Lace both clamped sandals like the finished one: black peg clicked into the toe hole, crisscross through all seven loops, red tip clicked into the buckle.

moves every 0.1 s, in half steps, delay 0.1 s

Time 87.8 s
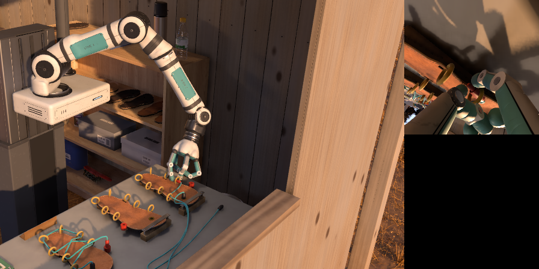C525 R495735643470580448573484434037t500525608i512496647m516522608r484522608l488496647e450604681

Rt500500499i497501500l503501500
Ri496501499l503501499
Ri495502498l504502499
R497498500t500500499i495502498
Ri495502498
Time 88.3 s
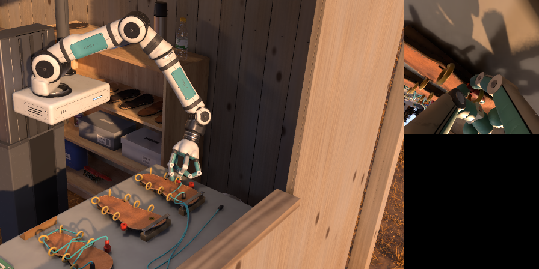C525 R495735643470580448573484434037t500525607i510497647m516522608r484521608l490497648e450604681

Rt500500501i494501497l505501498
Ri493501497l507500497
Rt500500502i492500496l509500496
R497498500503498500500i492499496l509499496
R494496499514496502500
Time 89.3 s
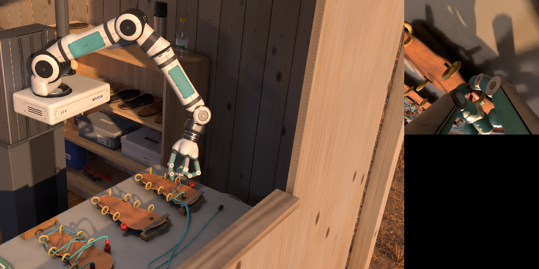C525 R494734643469588465577502436037t500526608i509497647m516522608r484521608l490496648e447601675

R494494499526512502500
R496492501524524496500
R495492503523528494500
R495492503521528492500
R497492502519528492500
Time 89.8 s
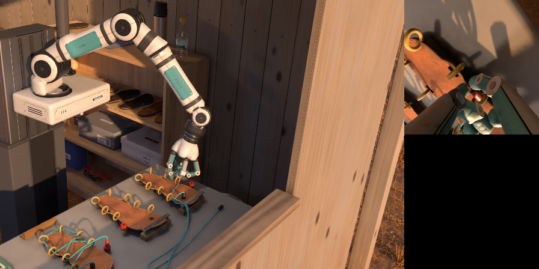C525 R493733645467594490567516427037t500526608i509497647m516522608r484521608l490496648e445599668

R498492501516530489500
R498494501515532487500
R500494503515532490500
R501494504517530493500
R501494504521528495500
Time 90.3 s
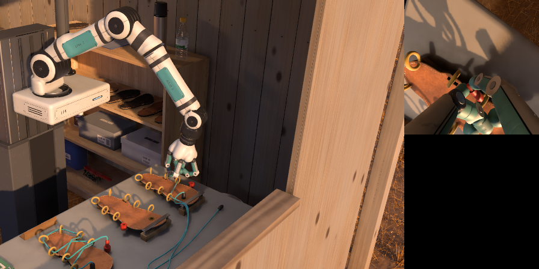C525 R494731646476596510548521415037t500526608i509497647m516522608r484521608l490496648e442597663

R499494506522528497500
R499494506521530495500
R499496506520530493500
R498496504520530493500
R497496507520530493500
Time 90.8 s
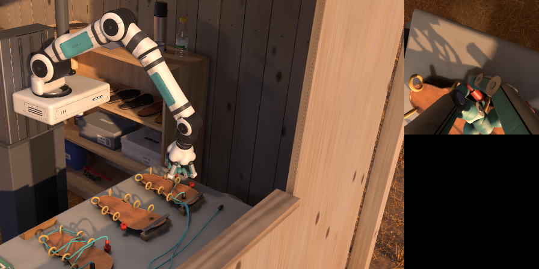C525 R495730648487593535523537410037t500526608i509497647m516522608r484521608l490496648e439597655

R497496507517526493500
R498496504509514496500
R497496500503504498500
R497498500
hold
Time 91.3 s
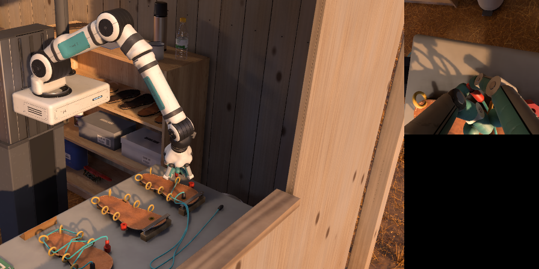C525 R495730650496589545512545412037t500526608i509497647m516522608r484521608l490496648e437597653

R499494506500504500500
R505484521498518504500
R510474535497528507500
R512468541499530506500
R512468538500526503500
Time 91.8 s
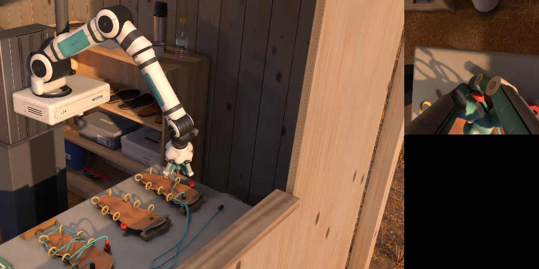C525 R497726655500590544498544410037t500526608i509497647m516522608r484521608l490496648e436592657

R511466536502522503500
R511464536504518502500
R510462539506512501500
R510460539506510501500
R510460539507508500500
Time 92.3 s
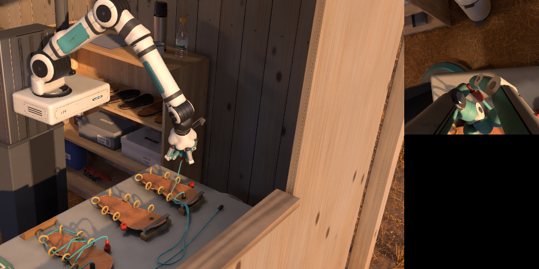C525 R501717665506589546482546413037t500526608i509497647m516522608r484521608l490496648e433586663

R510456539509508499500
R509454540509506499500
R510452542509506499500
R511450544509506499500
R514448541509506499500
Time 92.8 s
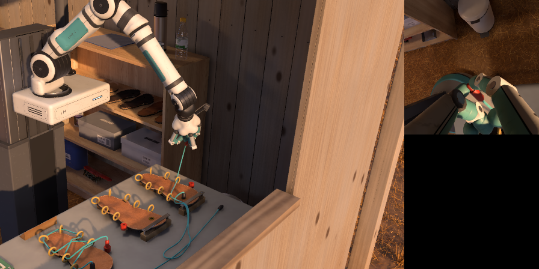C525 R504706677510585552476552418037t500526608i509497647m516522608r484521608l490496648e428580668

R514444541509504499500
R514442541508504497500
R514438541508504497500
R514436541508504497500
R518434539506506498500
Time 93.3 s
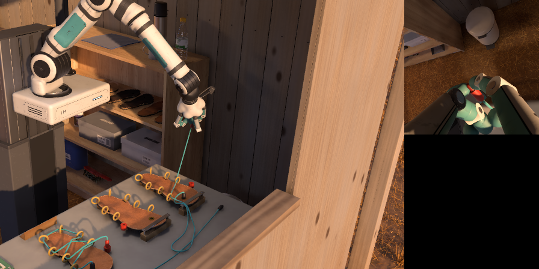C525 R509691688513581557474558423037t500526608i509497647m516522608r484521608l490496648e423575674

R518432539507506500500
R516432537507504500500
R516430537506504498500
R516428537506504498500
R515426536506504498500
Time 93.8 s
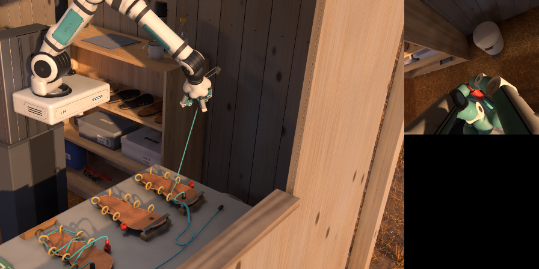C525 R515673699517578560471562427037t500526608i509497647m516522608r484521608l490496648e417570678

R517426535506504498500
R519426533506504498500
R520426535505504497500
R519424533505504497500
R519424531504504499500
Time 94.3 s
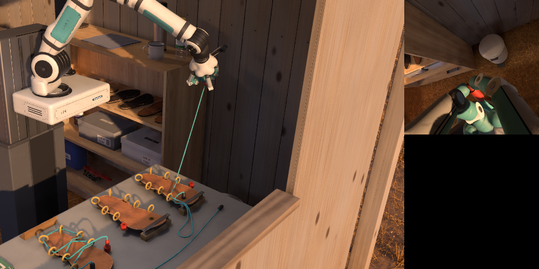C525 R520653708520575563469566431037t500526608i509497647m516522608r484521608l490496648e413568682

R519424531504504499500
R518424529504504499500
R518424529503504498500
R517426527503504498500
R518426526503504498500
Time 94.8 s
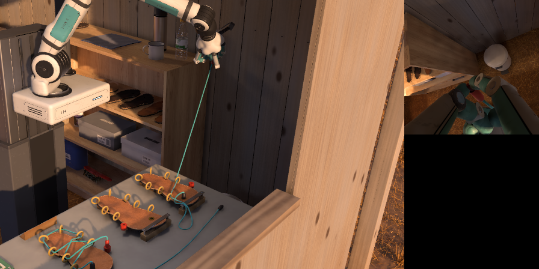C525 R526633717523573564467568435037t500526608i509497647m516522608r484521608l490496648e412567684

R518426526503504498500
R517426525504504499500
R517428525504504499500
R516430523503504498500
R516430523503504498500
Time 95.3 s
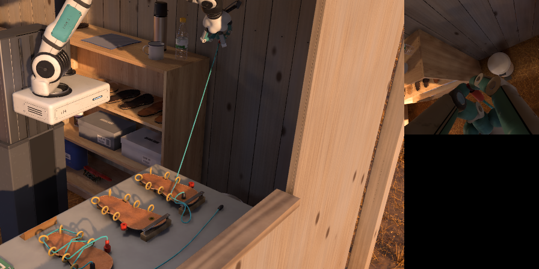C525 R532614724526571565465570438037t500526608i509497647m516522608r484521608l490496648e413568686

R516430523
R516432523503502498500
R513444518503502498500
R504466509
hold
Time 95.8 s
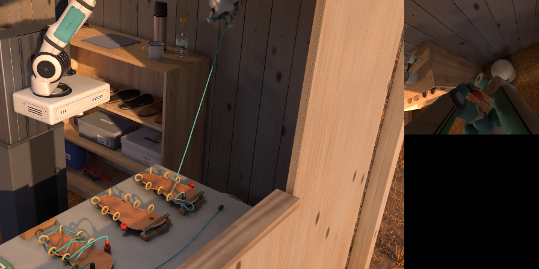C525 R537598729529569566465572440037t500526608i509497647m516522608r484521608l490496648e418570687

hold
hold
hold
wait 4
R494502492498500501500
R488532462491500504500
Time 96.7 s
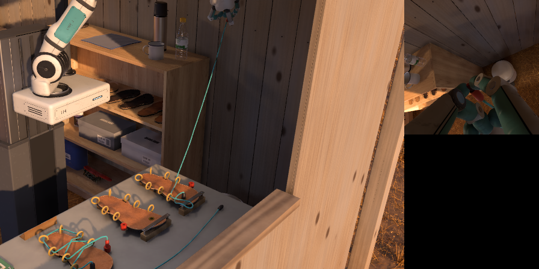C525 R537598729529569566465572440037t500526608i509497647m516522608r484521608l490496648e417570687

R484562428481498508500
R481578411475496510500
R481582411475494510500
R479582415474494508500
R479582415472494510500
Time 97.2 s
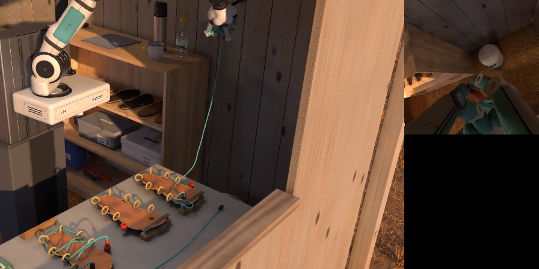C525 R533617709521582554462558427037t500526608i509497647m516522608r484521608l490496648e418570683

R480582416472490510500
R480586419474488508500
R479592424473482507500
R479596432470476506500
R478600444472468505500
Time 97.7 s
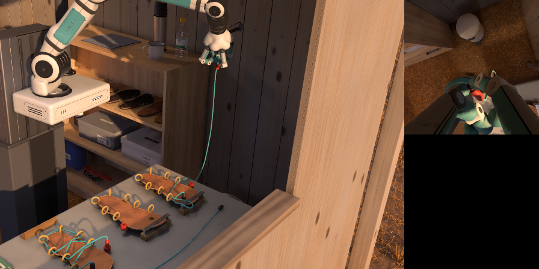C525 R529638689511593536467538413037t500526608i509497647m516522608r484521608l490496648e420572680

R479600456473462504500
R479596471475458503500
R479588483478456501500
R479582491482454498500
R480576492483452497500
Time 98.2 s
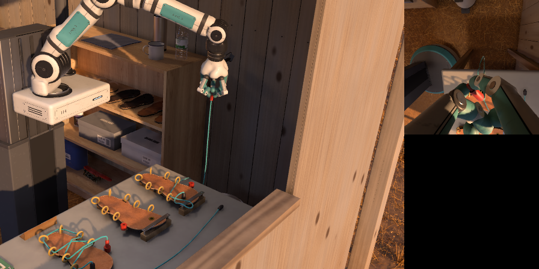C525 R523667678498599514504514401037t500526608i509497647m516522608r484521608l490496648e426576681

R481572494485452496500
R479566495489452495500
R478562496492452496500
R478560496492452496500
R479556498495452496500
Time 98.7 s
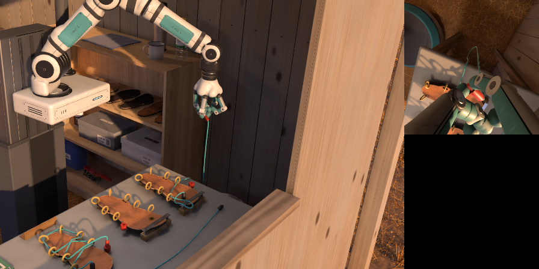C525 R519685677498600503543504410037t500526609i509497647m516522608r484521608l490496648e428577682

R479552498497450495500
R479548498498450497500
R477544499499450498500
R478542496499452498500
R475540493499452498500
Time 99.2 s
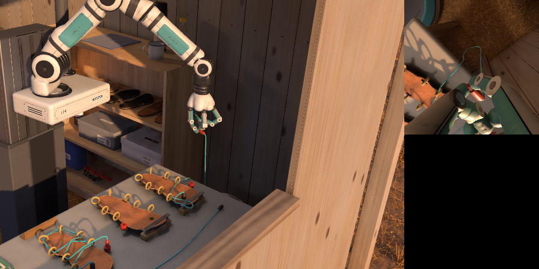C525 R514699676500600499579499439037t500526608i509497647m516522608r484521608l490496648e429578683

R476540490499450498500
R474538487500450497500
R473536482500450497500
R474534477499450498500
R472534471499450498500
